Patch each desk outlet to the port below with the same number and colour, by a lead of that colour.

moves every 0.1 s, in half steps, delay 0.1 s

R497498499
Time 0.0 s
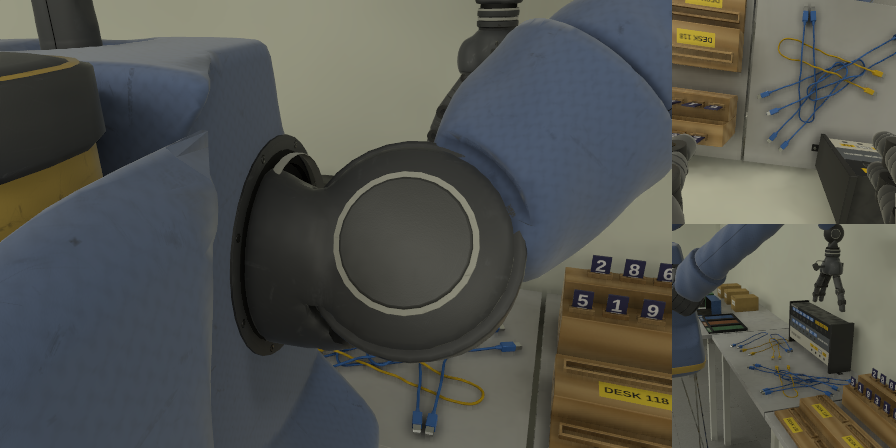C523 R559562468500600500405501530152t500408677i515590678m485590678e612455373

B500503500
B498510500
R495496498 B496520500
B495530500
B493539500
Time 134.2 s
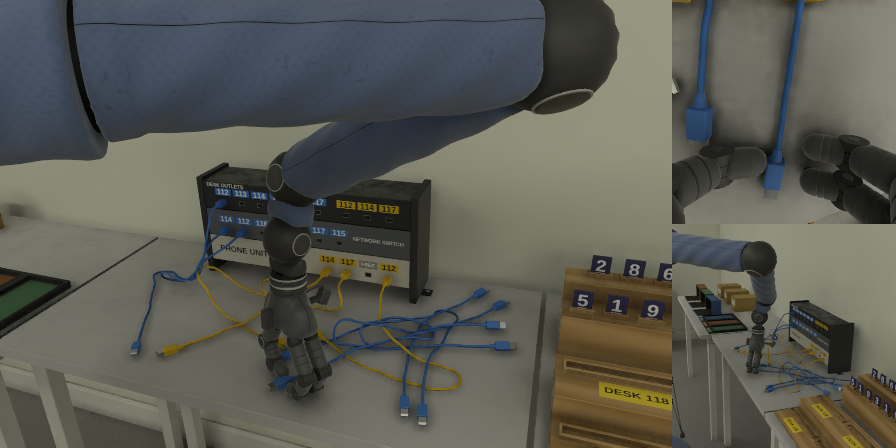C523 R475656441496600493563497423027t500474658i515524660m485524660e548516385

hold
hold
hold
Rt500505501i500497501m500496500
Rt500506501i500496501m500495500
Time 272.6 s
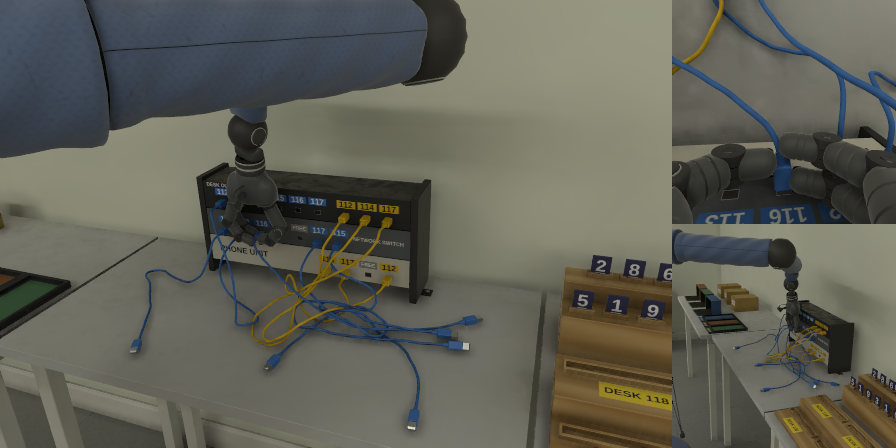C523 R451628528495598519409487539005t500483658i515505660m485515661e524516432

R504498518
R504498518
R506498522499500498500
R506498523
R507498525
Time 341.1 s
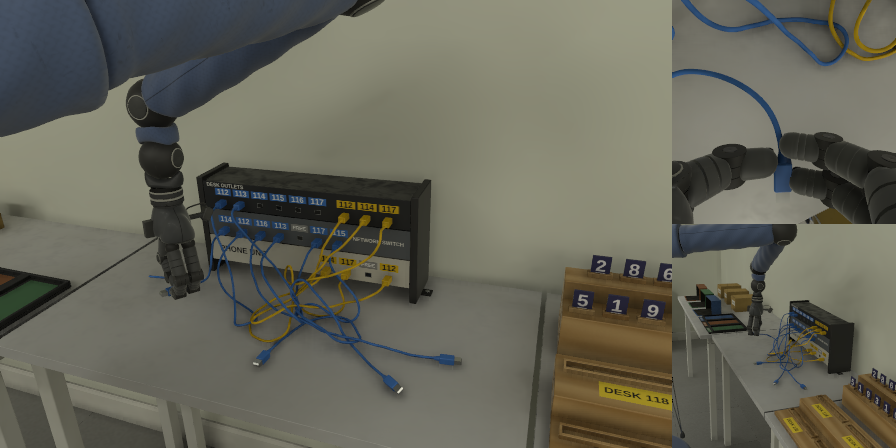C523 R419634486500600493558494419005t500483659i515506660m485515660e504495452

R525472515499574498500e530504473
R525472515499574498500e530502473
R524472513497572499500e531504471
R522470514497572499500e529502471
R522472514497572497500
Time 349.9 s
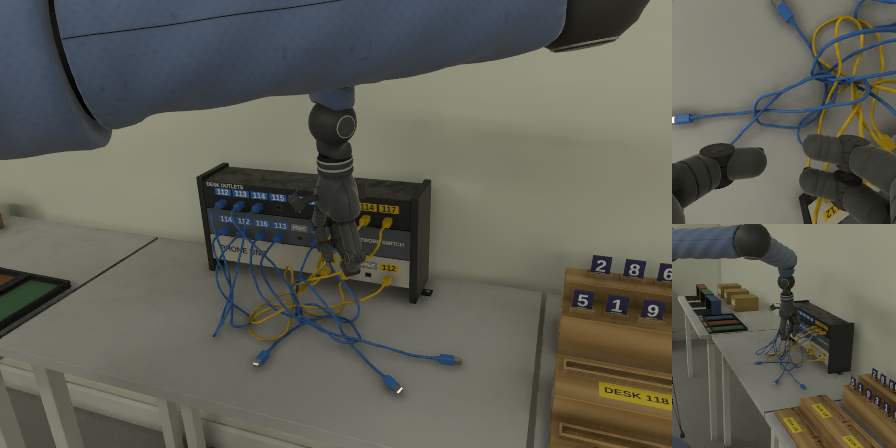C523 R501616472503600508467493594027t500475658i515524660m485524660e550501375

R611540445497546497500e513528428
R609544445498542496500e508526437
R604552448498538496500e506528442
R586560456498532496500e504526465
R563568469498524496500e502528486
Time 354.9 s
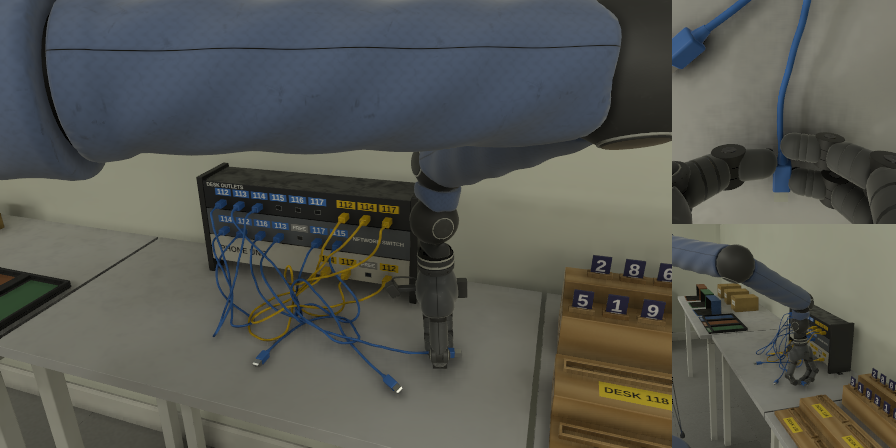C523 R539651455507600503512496599005t500483658i515507659m485514660e553516357

R484458514500486500500
R489474509m500486493
hold
hold
hold
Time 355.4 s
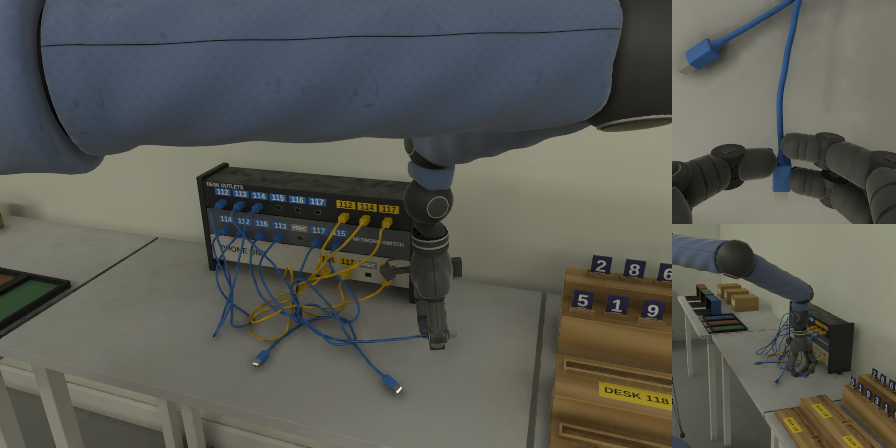C523 R538644457507600503504496600005t500483658i515507660m485514660e553513358

R488472497500496500500
R475446498500492500500
R466420498502486499500t500517490i500487492m500485492
R460408499503480501500t500519489i500485491m500484491e500476480
R449400499501474502500t500521487i500484490m500482490e502472479
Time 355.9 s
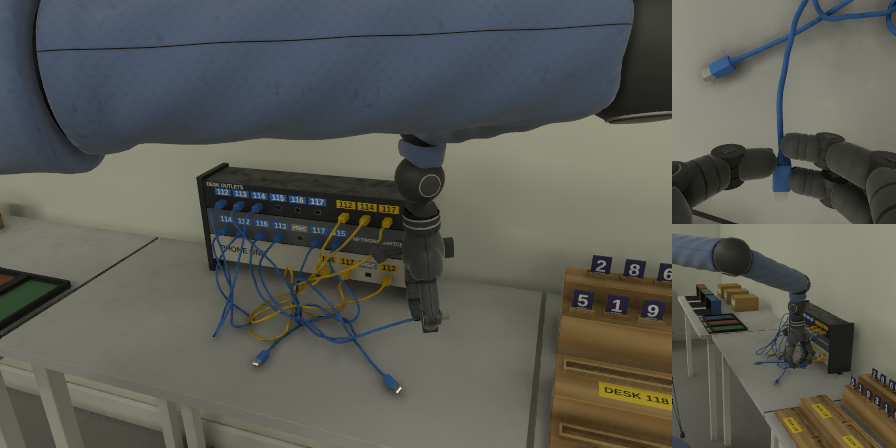C523 R534635456507600504499496600005t500483658i515507660m485514660e553511355

R436408499501470502500i500483489m500481489e498476492
R410442506501468502500t500521486e499484516
R389478513501464502500e497492541
R381498524500462504500t500520487i500484490m500482490e494494560
R382502530500462504500e493496567
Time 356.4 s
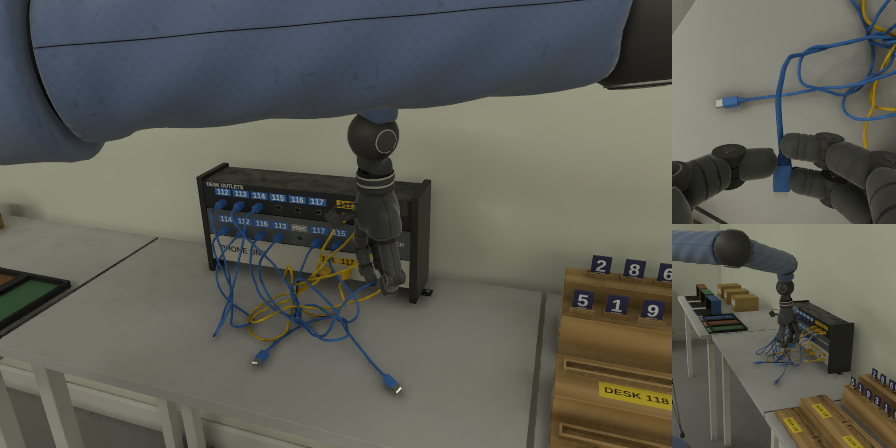C523 R511618458504600508468493595005t500483658i515506659m485514660e553505356

R386496539502460504500t500521486i500483489m500481489e490492575
R386496544503460505500t500520487i500484490m500482490e484490584
R390498548501460506500t500517490i500486492m500485492e481494588
R393496554503460505500t500518489i500485491m500483491e477496590
R395496559502462504500t500520487i500484490m500482490e471496599
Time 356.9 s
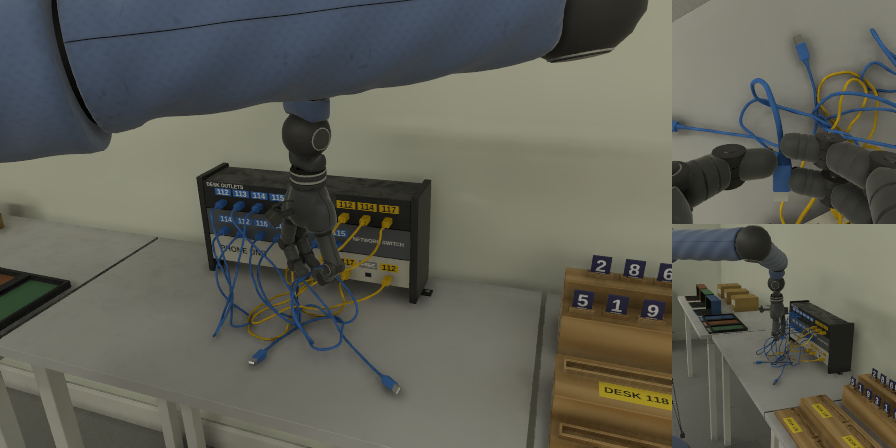C523 R482618470497600509437491577005t500483658i515506660m485514660e549502379

R398498565500462504500t500519489i500485491m500483491e467498601
R402494574501464506500t500518489e462496599
R412486578503466505500t500517490i500487492m500485492e457492593
R427466582502468504500t500516490
R448446583502472504500t500516491i500487493m500486493
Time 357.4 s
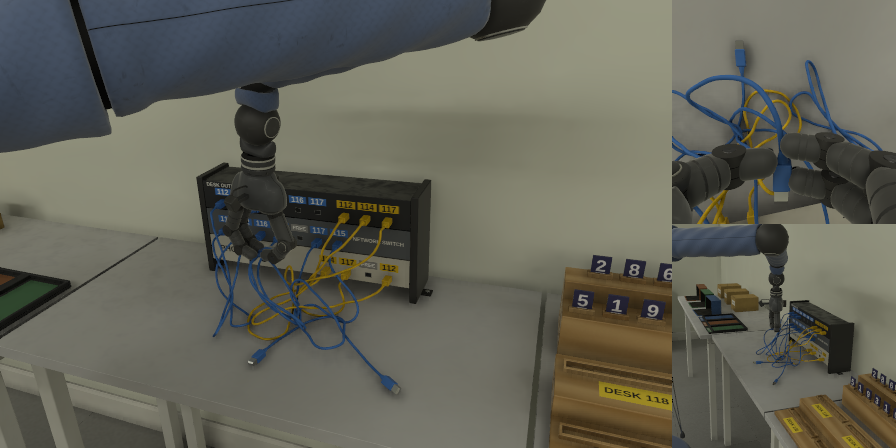C523 R457617489491599508415488552005t500483658i515506660m485514660e539500407

R480444591502478504500
R509462592501482502500e472482544
R526490585501488502500t500517490m500485492e475492538
R526510572t500519489i500485491m500483491
R520516553t500521487i500483490m500481490
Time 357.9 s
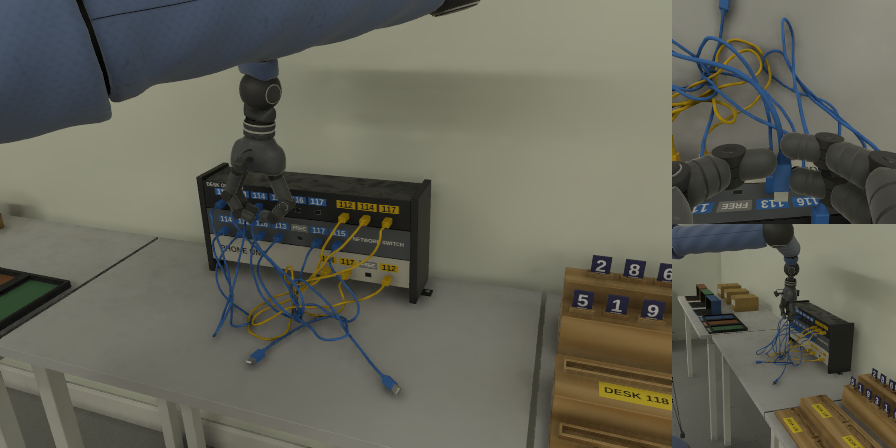C523 R456608512488599506408486537005t500483658i515506660m485514661e530494422

R514508535t500522486i500482489m500480489
R506502517t500521487i500484490m500481490
Rt500518490i500486492m500484492
Rt500516491i500487493m500485492
hold
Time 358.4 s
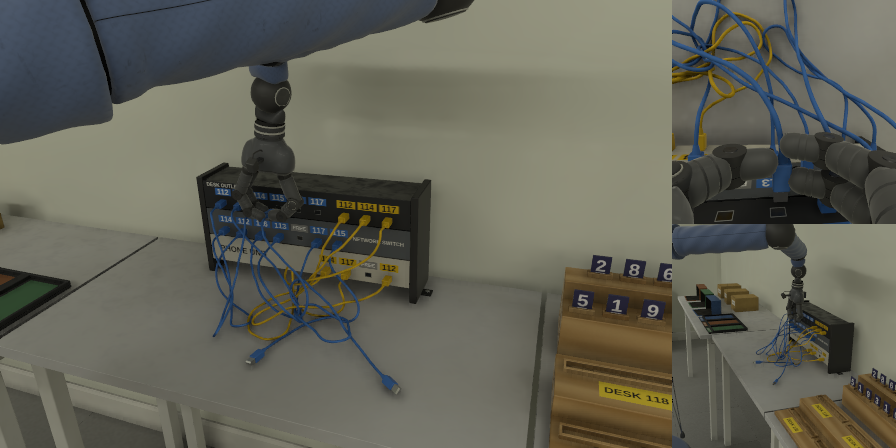C523 R459610519488599506408486537004t500483659i515506660m485514661e527496426

Ri500487492
hold
R501494502502500499500
R505494506503500501500
R504496509
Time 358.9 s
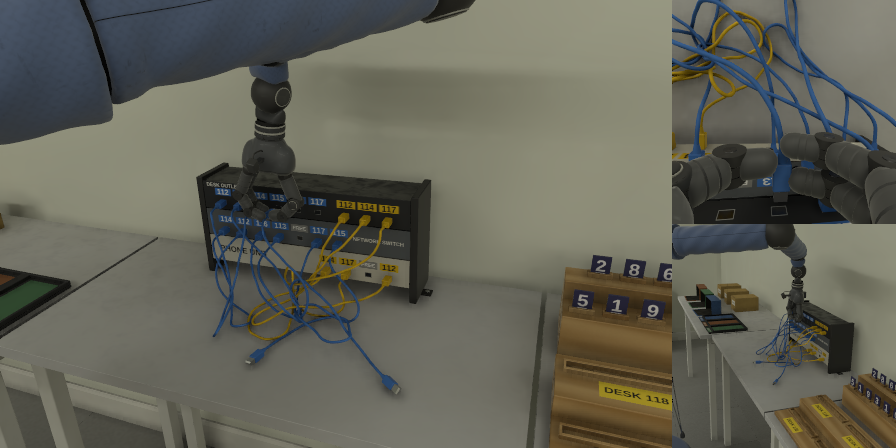C523 R460610519488599507408486537005t500483659i515506660m485514661e527496426

R501498506
R498498505
R500498504
R500498504
R502496504
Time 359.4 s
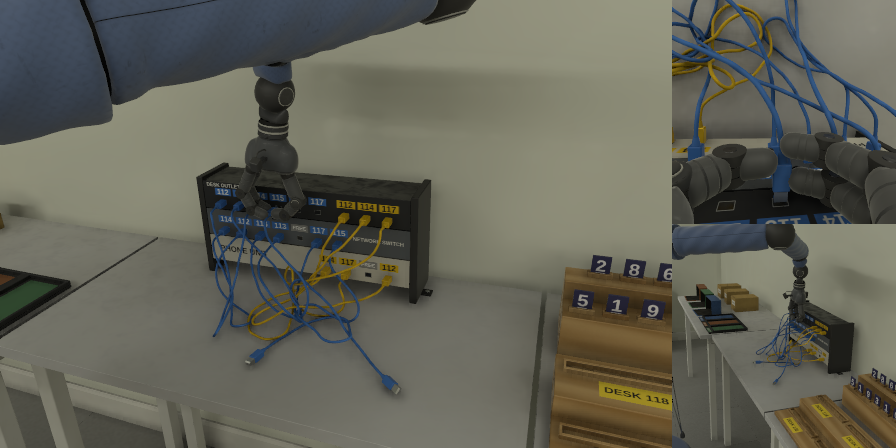C523 R460611521487599507408485537005t500483659i515506660m485514661e527496426

R500496504
R501498506
R501498506498498496500t500517490i500486492m500484491
R502496508499498494500
R501496506499500494500t500519488i500485490m500482490
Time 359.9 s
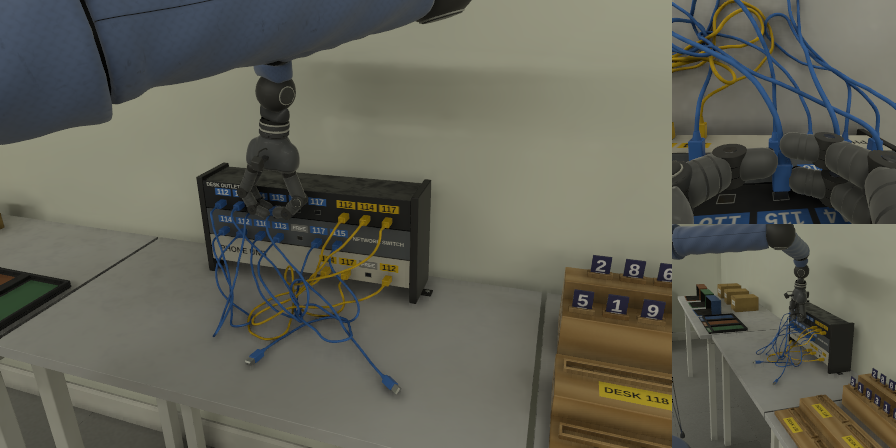C523 R461610523488599507408487536005t500483659i515506660m485515661e526496427

Rt500521486i500483489m500480488
R499498503499500498500t500522486i500482489
hold
hold
hold
R500498504
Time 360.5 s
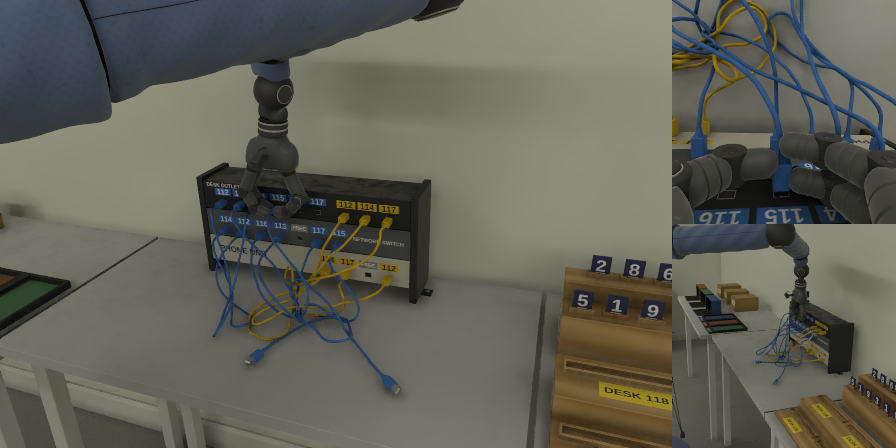C523 R461610523490599506407488536004t500484659i515506660m485514661e525495429

R502498508
R503498512
R504498514
R505498515
R506498517
R507498519
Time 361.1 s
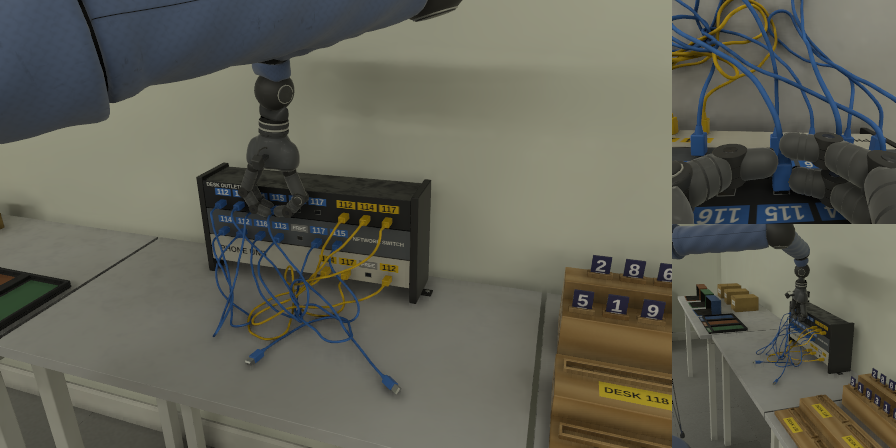C523 R462610524490599506407488536004t500484659i515506660m485514661e525496429

R507498519
R507498519
R507496521
R509496524e490492511
R510496526
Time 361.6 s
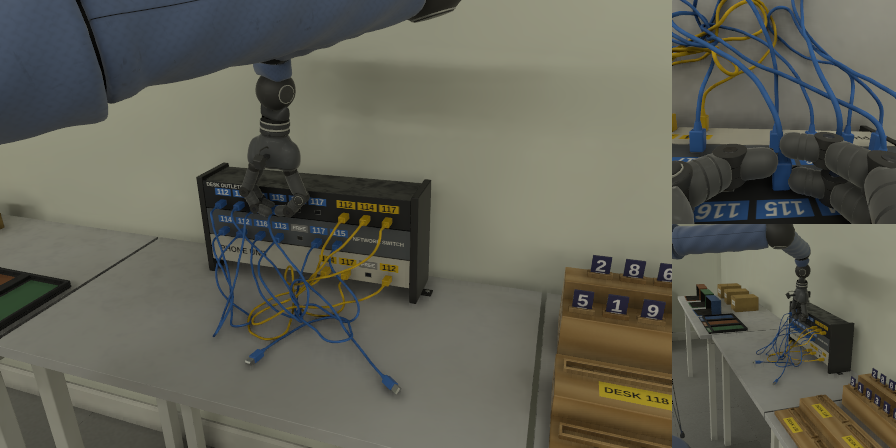C523 R462611525489599507407488535004t500483659i515506660m485514661e524496430

R510496526
hold
hold
R505496511499502498500
R500496500
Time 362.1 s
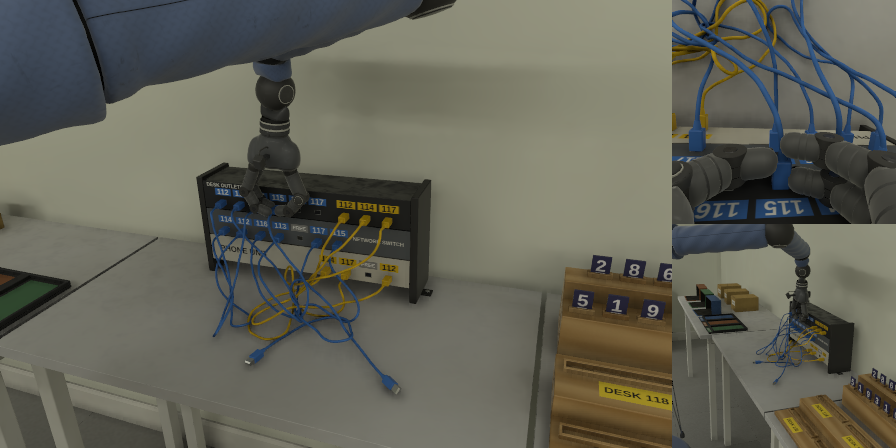C523 R462611525489599507407488535004t500483659i515506661m485514661e524496430

R498496496
R498496496
hold
hold
Rt500520486i500485489m500482489
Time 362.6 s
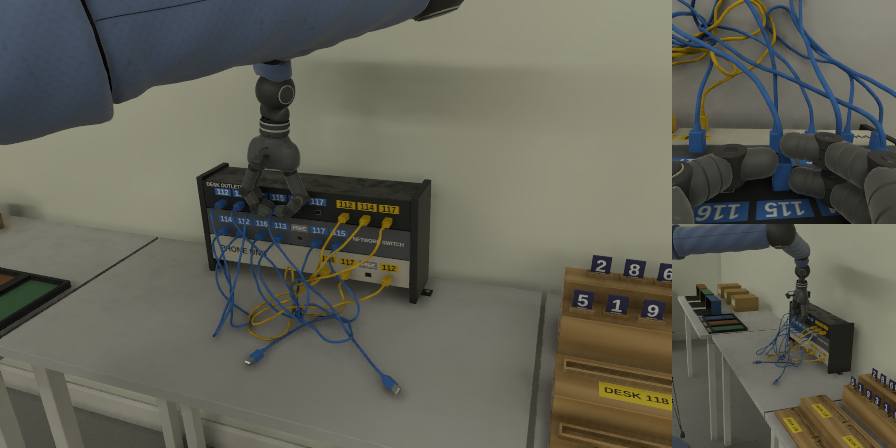C523 R462611525489599507408487536004t500484659i515506661m485514661e525495429

Rt500510493i500496495m500491494
Rt500498499i500510499m500502498
Rt500494500i500514500m500506499
R497496499t500493500i500514500m500506498
Rm500505499
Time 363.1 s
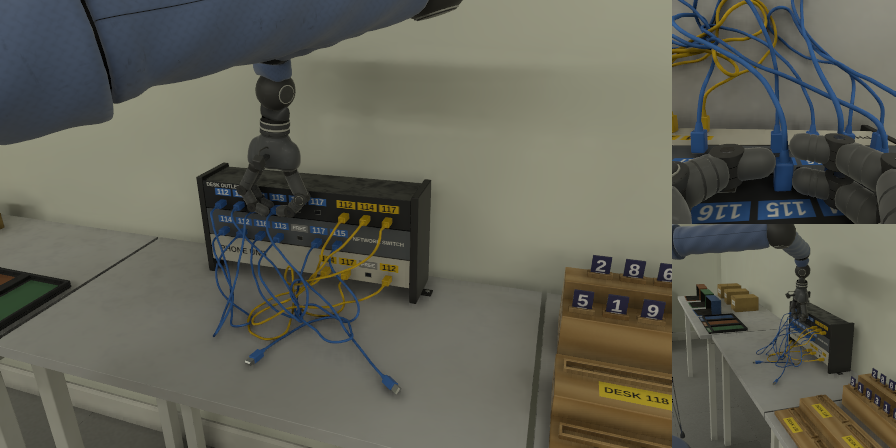C523 R462611525490599507408488536012t500482659i515514659m485518661e525495429

Rt500498500i500503500m500503500
Rm500500501
Rt500501500
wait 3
R494486492
R489466476
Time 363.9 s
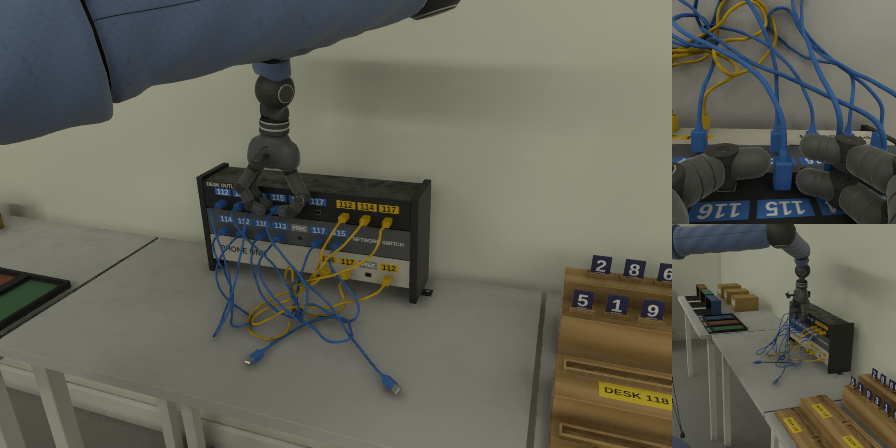C523 R462610525490599507408488536021t500478659i515521660m485521660e524495429

R483448453t500497500i500502500m500503500
R476442423e527472454
R482454403500510500500i500503500e533478443
R495478399499526498500
R517502398497544499500i500501500
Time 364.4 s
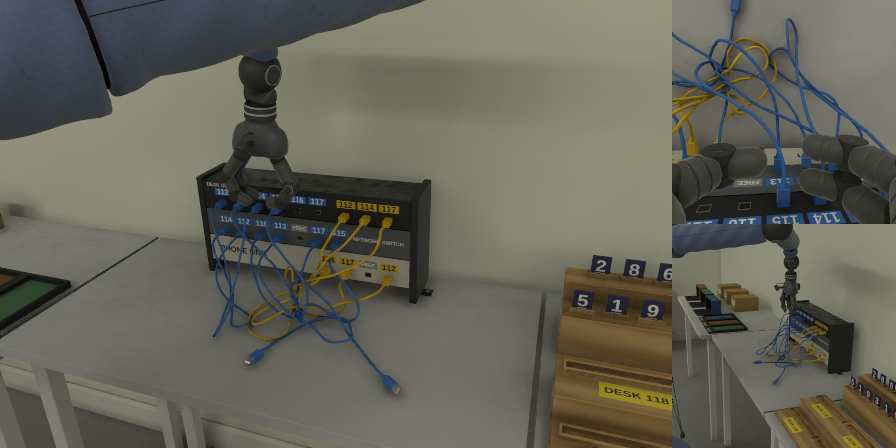C523 R458600510491599508408489539026t500475659i515523660m485524660e530489420

R539520398497556499500
R554530402497566499500e544508414
R562532410498572496500e536494420
R564530418498576496500e530504427
R565532422497578497500e529522429
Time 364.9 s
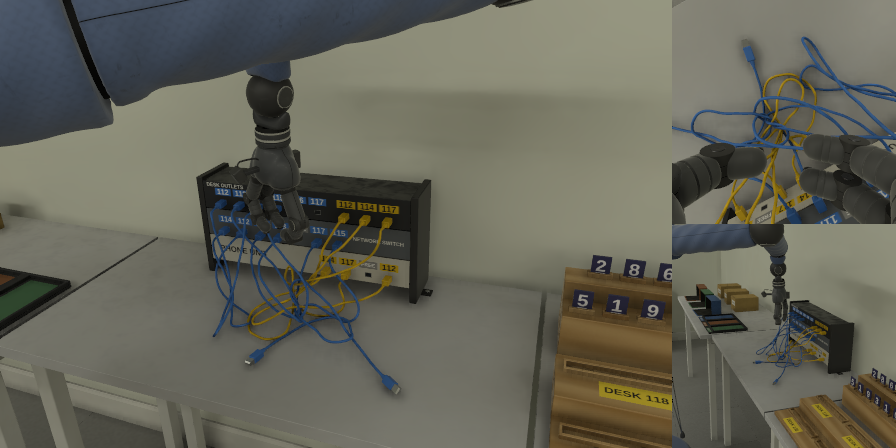C523 R470605485497599511440490579027t500475659i515524660m485524660e541491399

R569534424495580498500e526530433
R570534428497580497500e523528435
R570534428497578497500
R569534431497578497500
R570536428495578498500
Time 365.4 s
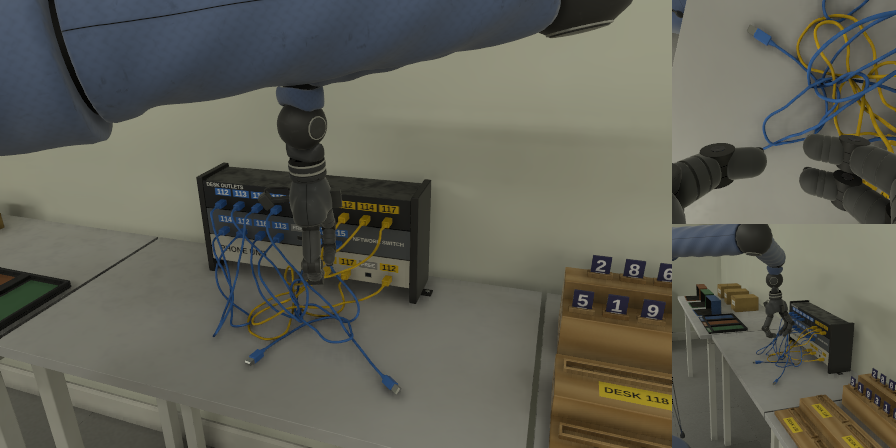C523 R490615463506600506514493599027t500475659i515524660m485524660e548497380

R569538431495576498500
R569544431495570498500
R572550432497566499500
R557544443497552499500
R531526466499528498500
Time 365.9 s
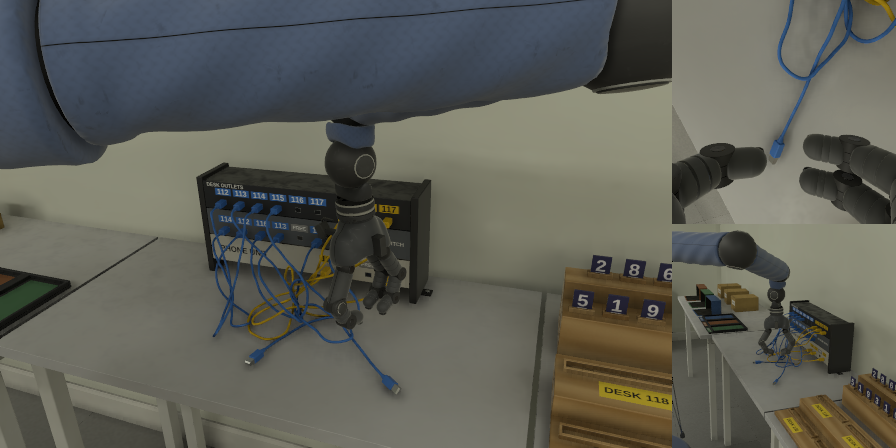C523 R510628445507600498572496570027t500475659i515524660m485524660e553506360

R508512490499510498500
R501506497499504498500
R501506497500504500500
R500506496500504500500
R502506495500504500500
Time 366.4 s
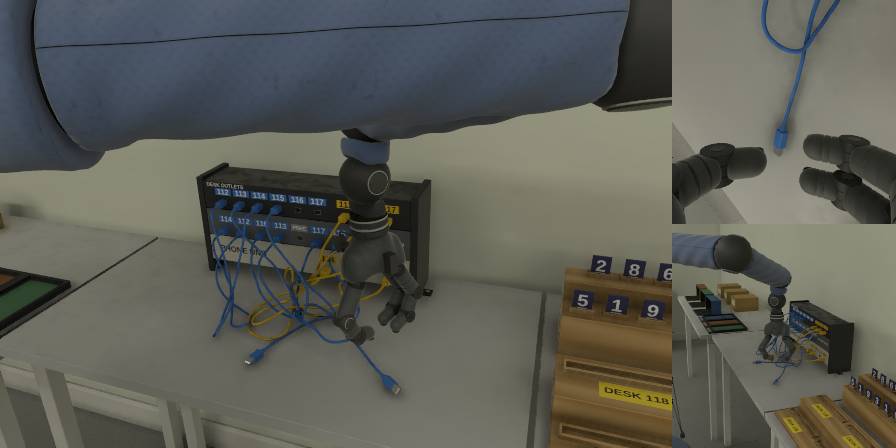C523 R513632442507600497578496562027t500475659i515524660m485524660e553509356

R502506495500504500500
R500508496500504500500
R499508498
R499506498500504500500
R502504495500506500500
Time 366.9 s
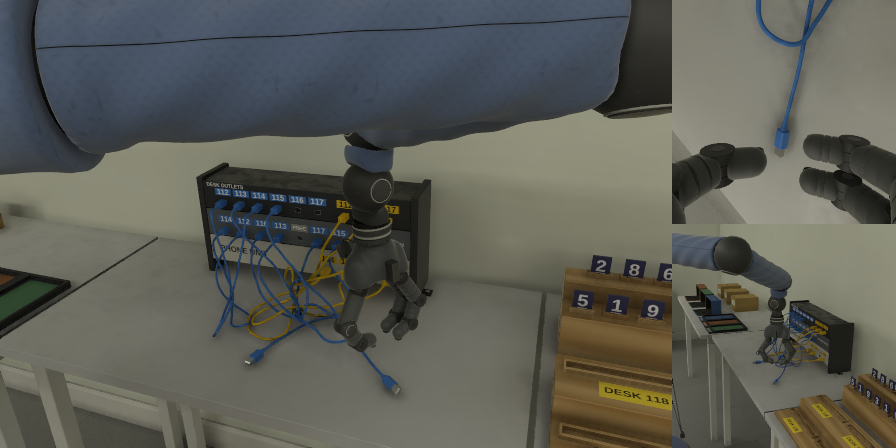C523 R513635441507600496580497559027t500475659i515524660m485524660e553510356

R504506494
R505506496502504499500
R503506497500504500500e498616461
R504506494500504500500e496632453
R506520489e494630454
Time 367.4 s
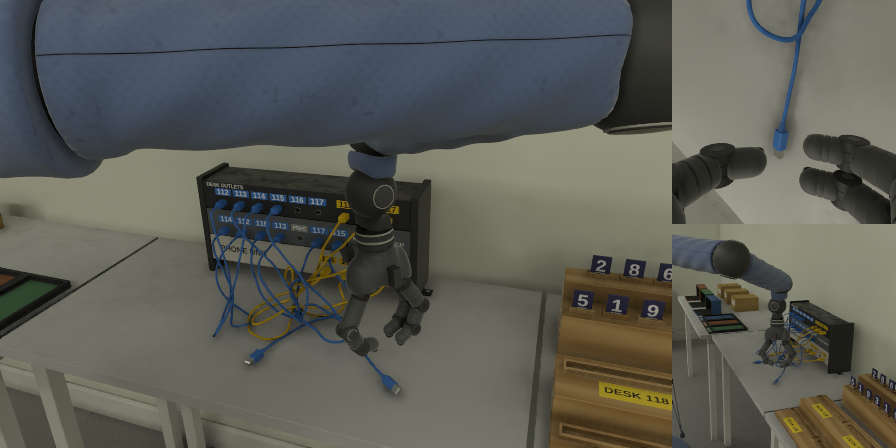C523 R514637441507600496582497557027t500475659i515524660m485524660e553513354

R509538487499506498500e494610463
R511546486e496584471
R509536487e496558478
Re497536484
R500504496
